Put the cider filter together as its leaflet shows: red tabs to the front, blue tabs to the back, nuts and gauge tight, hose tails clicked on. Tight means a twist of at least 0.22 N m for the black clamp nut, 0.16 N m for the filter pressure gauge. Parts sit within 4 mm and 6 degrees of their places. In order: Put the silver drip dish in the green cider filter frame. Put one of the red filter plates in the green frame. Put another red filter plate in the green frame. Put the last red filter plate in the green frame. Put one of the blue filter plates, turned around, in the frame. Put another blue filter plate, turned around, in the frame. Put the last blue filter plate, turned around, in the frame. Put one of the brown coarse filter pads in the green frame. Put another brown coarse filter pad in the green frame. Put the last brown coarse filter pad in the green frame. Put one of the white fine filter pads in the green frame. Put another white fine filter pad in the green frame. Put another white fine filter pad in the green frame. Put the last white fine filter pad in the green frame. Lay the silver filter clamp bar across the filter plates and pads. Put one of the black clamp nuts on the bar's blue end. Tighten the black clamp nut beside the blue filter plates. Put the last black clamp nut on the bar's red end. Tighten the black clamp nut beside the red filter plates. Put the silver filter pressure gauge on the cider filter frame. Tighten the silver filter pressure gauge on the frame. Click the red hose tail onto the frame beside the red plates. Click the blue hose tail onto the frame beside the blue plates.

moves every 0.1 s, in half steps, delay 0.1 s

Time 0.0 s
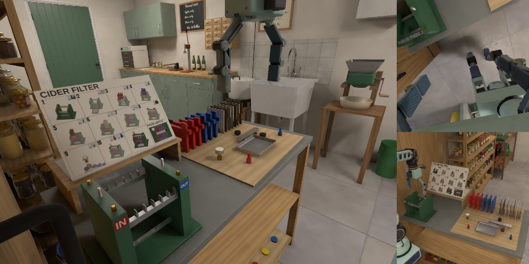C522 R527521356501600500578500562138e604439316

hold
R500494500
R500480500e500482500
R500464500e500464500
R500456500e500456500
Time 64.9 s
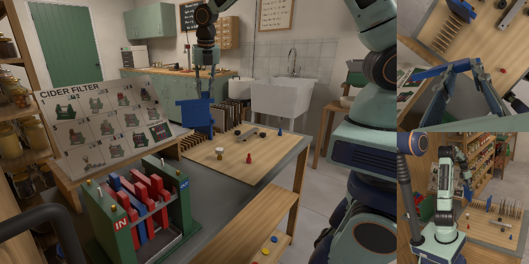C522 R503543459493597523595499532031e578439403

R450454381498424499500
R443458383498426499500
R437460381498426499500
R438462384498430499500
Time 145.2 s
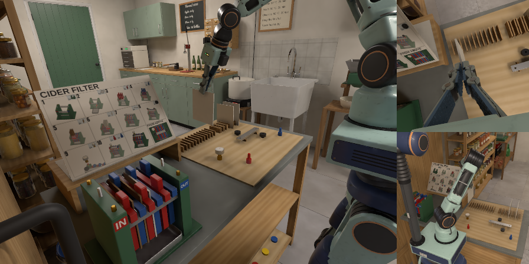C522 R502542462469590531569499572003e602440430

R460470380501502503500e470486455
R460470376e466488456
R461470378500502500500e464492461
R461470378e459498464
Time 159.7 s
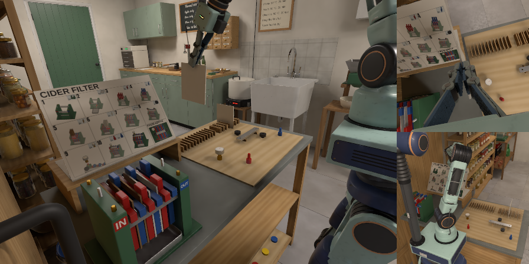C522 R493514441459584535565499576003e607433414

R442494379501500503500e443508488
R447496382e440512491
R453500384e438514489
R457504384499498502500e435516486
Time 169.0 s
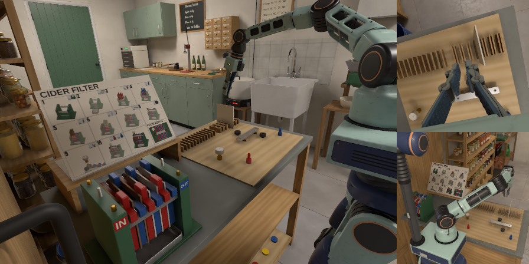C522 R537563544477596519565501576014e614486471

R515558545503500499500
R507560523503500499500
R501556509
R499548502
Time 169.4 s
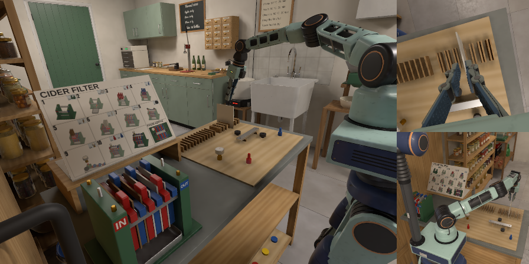C522 R540575553478596518565500576014e612496473

R500540500
R498524499
hold
hold
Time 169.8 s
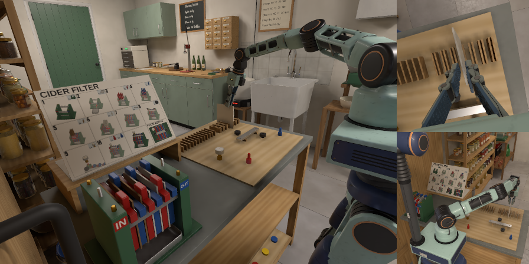C522 R540582553478596519565500576014e611498474

hold
R502500501500500500486
hold
hold
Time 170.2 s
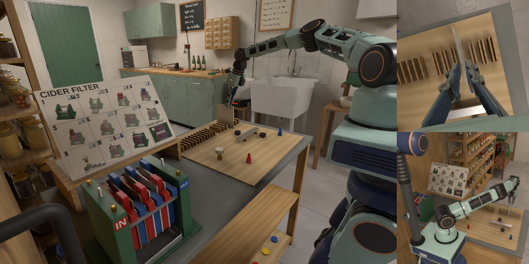C522 R540582553478596519565500576007e612498474

hold
hold
hold
hold
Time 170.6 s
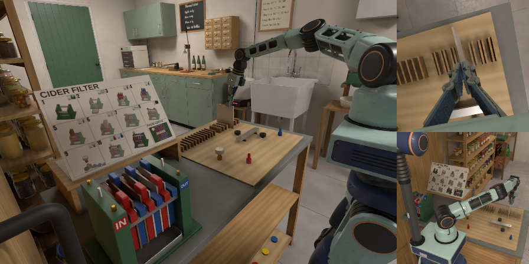C522 R540582553478596519565500576003e612498474

hold
R500478500
R499454497
R494432486e507466492
R488426467e512456489
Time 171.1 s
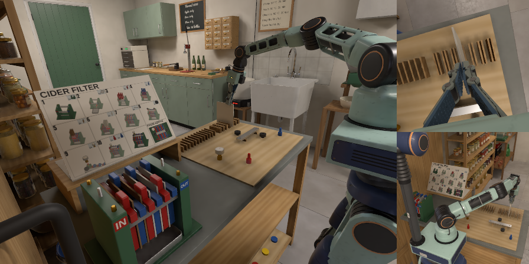C522 R540576552478596519565499576003e613493473

R475428433498500499500
R466434403497500497500
R459444384
R457452377497500497500e505428464
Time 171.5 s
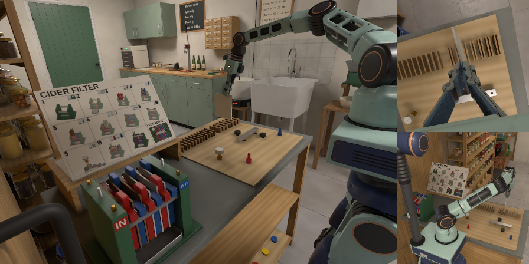C522 R534560536479596519565499576003e616476466

R455460377496502499500e501438465
R455462377496502499500e491440462
R454464374494500498500e484444459
R453464372e480448458
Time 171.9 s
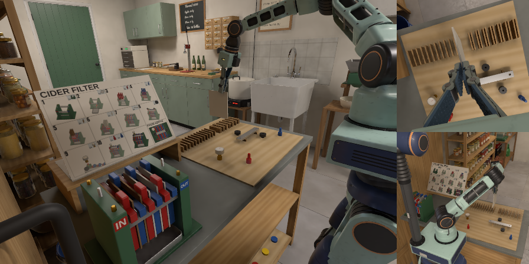C522 R525552510481596519566499575003e614462457

R454466374497500497500e475454459
R454466374497502497500e472458457
R455466377e470462457
R454466374496500499500e468466456
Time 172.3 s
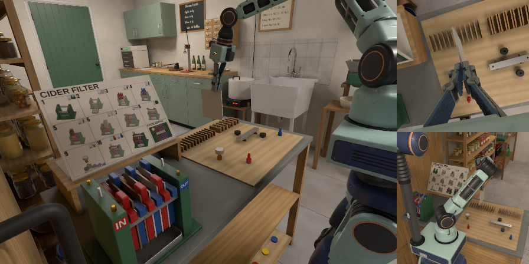C522 R515544482482597517567499574003e609452447

R455466377496500499500e465470457
R455468377e463474459
R456466375496500499500e460478460
R458466375497502497500e456484461
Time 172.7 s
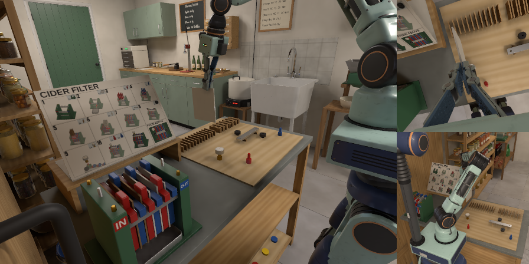C522 R505537455483597516567499574003e601446438

R455466379e453488462
R453466376498500499500e449492461
R455466377496500499500e449496461
R456466375e443502461
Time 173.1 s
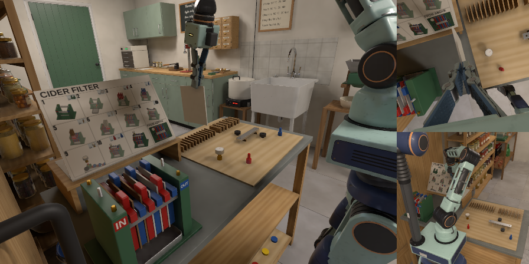C522 R496529428485598515568499574003e590444429

R456468375498500499500e439506460
R457472379499502497500e437510459
R458476382496502499500e434514456
R459482386e437518455
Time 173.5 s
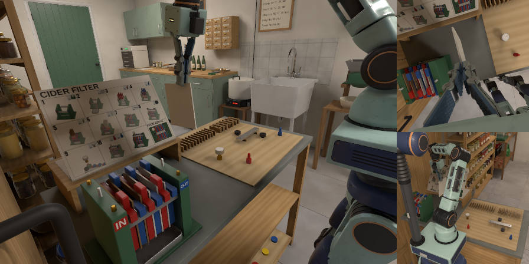C522 R486522401487598514569498573003e576446420

R462488389498500499500e436524450
R461494391e435526446
R463510400498500499500e441530448
R470524411e447530454
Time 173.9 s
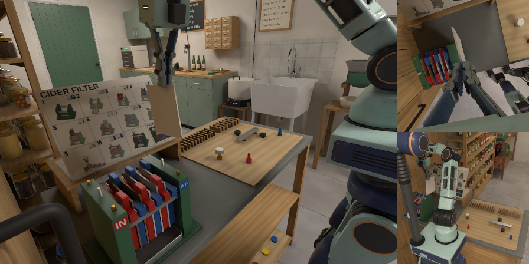C522 R477520377488598513569498573003e561452408

R480540443
R493546477
R499530497
hold
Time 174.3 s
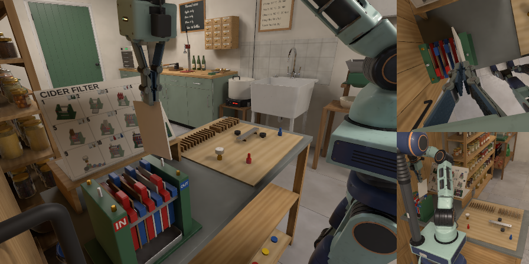C522 R474529367488598513569498573003e557456405

hold
hold
R501502498
R499504496
R499510497502502501500
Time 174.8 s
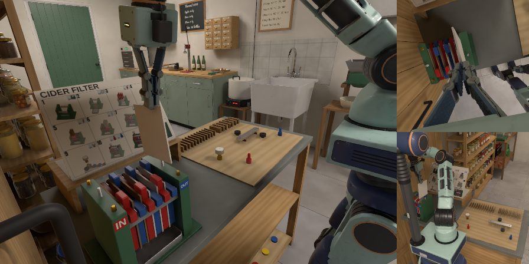C522 R474529367488599513569499573003e556456405

R500514500
R500516500
R500514500
R497510497
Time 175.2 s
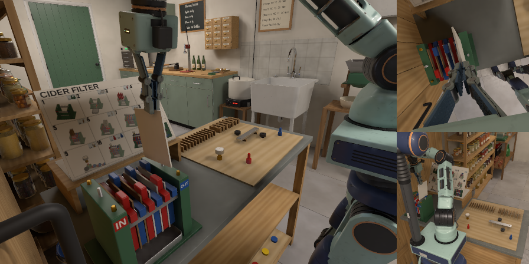C522 R474532367488598514569499572003e556456404

R494506494498498499500
R495506494
R497508497500498500500
R499512497
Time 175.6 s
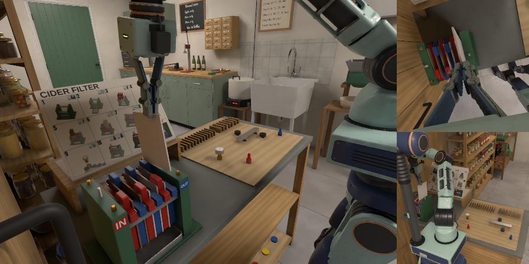C522 R473534366488599513569499573003e555458404

R501516498
R502520501
R503522503
R501524503e496508511
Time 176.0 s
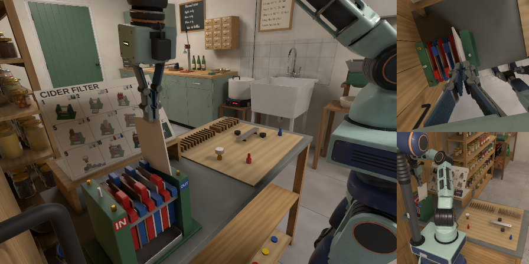C522 R473538366488598513568498573003e554458405

R499522504
R496522505
R494518505499502502500
R497520501
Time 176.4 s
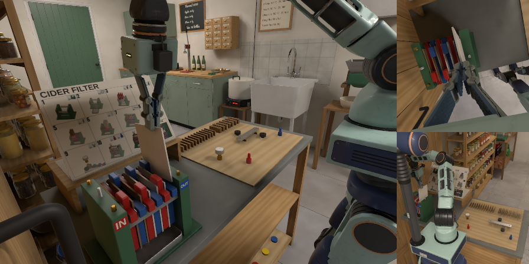C522 R473543367488598513569499573003e553460406

R503522499501502503500
R508524494506500506500
R512524489510500509500
R506516494506500506500
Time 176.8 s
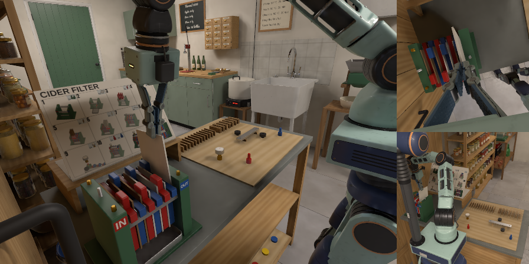C522 R474548365485598516569499572003e554459404

hold
R499502502
hold
R501502498501500503500
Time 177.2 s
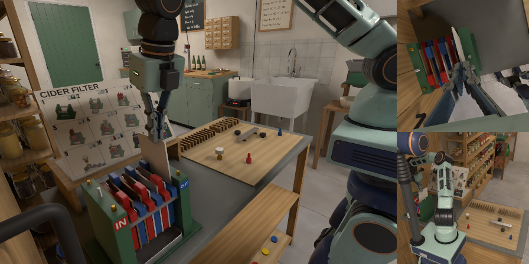C522 R474549365484597517569499572003e554459404

R504514495503500503500
R506532494505500506500
R507550492505500506500e489510494
R506562494503500503500
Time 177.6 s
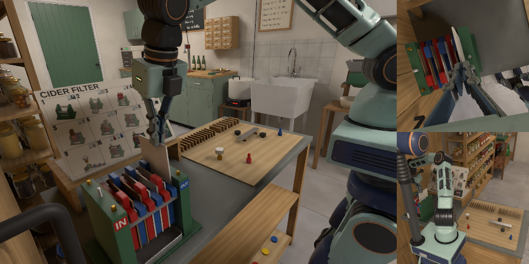C522 R475554364481596520569499572003e553459403

R503560497
R503550497
R503538499
R500530500501500503500
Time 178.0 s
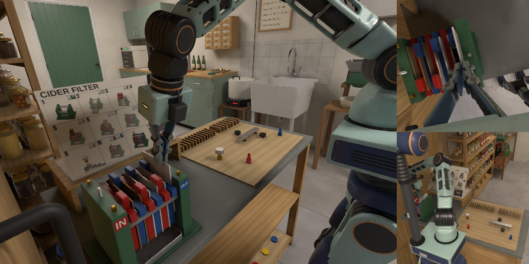C522 R476566363480596521569499572003e550463402

R500516500
hold
hold
hold
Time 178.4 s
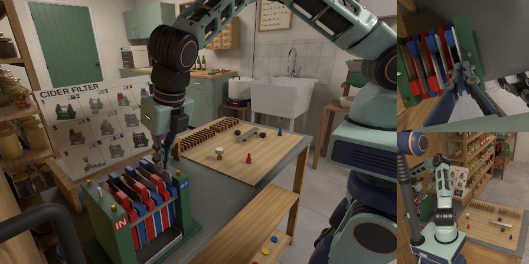C522 R476569363479595521569499572003e549463401

R500500500499500497510
R500500500501500498508
R500500500500500500500
hold
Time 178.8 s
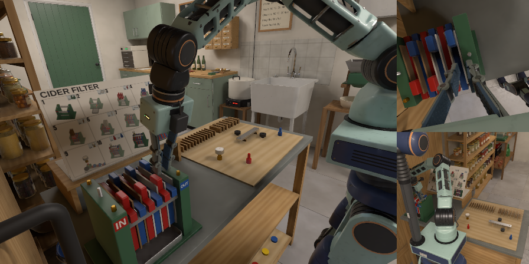C522 R476569363480596521569499572014e549463401

hold
hold
R500478500
R504456508500498500500e517482512
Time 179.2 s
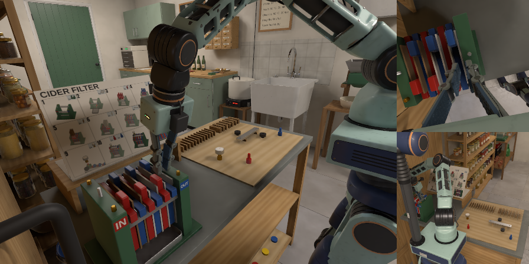C522 R476567363480596521569499572014e550462402

R523454541501488498500e537468541
R543468581499476496500e560456567
R558486609497470495500e576456583
R566500615498468493500e582466585
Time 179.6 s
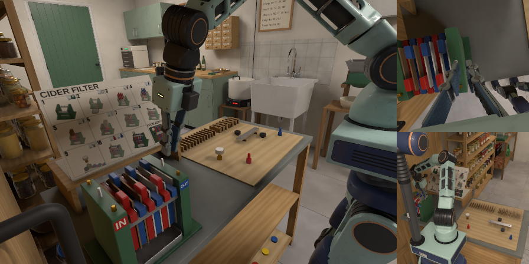C522 R484560378479596517558498582014e562454414

R567510620501466492500e583476583
R565514617501466492500e579486575
R567518620501466492500e581492574
R565518617501466492500e578502571
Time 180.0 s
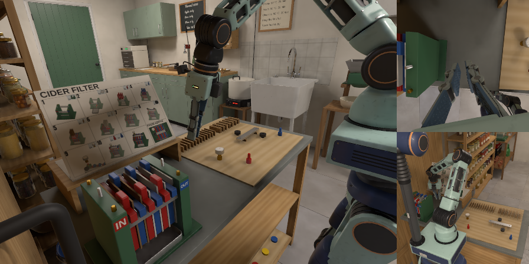C522 R499563404480597511534496594014e580450431

R569520620501466492500e581510570
R567520618501466492500e579518567
R567518620501466492500e581524563
R567518618501466492500e579532561
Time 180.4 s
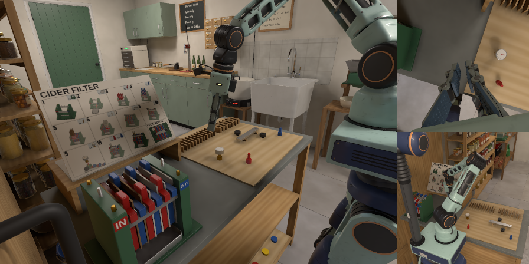C522 R514567429483598506509496600014e599453446

R567520620502466492500e580538557
R567520618502466492500e575540549
R567518618502466492500e573542542
R567518618502466492500e568546538
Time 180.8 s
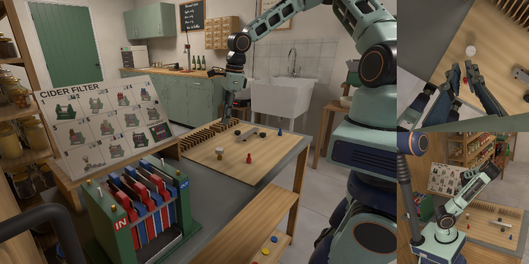C522 R529571455487599502482496598014e617462457

R566518615501466492500e559546533
R567520618501466492500e552548529
R567520618502466492500e545548525
R564520615502466492500e535546522
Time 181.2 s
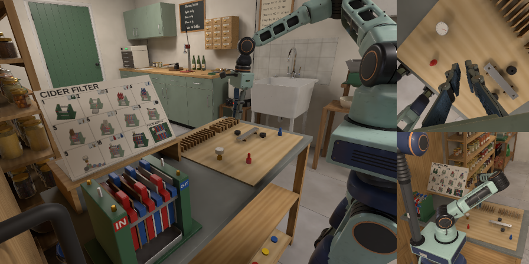C522 R543575481492600499458498591014e629473464

R563522612502468492500e527544519
R562526608504468493500e519544519
R560528603504468493500e514544517
R555534597504470493500e505544516
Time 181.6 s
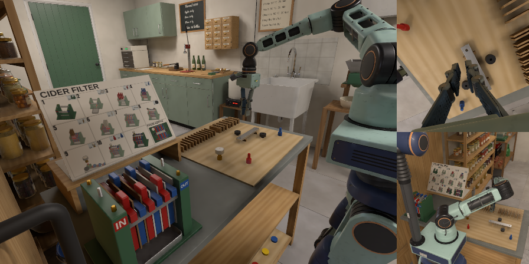C522 R557580504497600498437500578014e634484469

R549544589504472495500e501548517
R540550573504476495500e497546516
R523554545505484497500e496540513
R507552519
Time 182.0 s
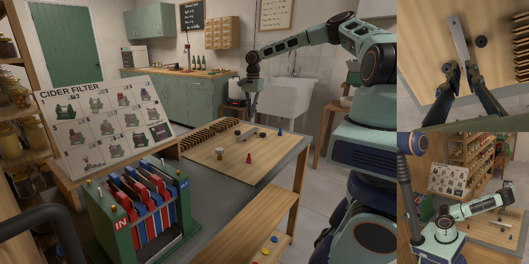C522 R566591520500600498425501566014e634494472

R499532504
R498508499503500499500
hold
R498500499
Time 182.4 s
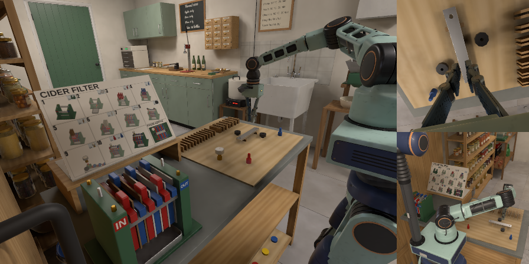C522 R566595520500600500424500565014e634496473

hold
hold
R500518500500500500536
R500538500
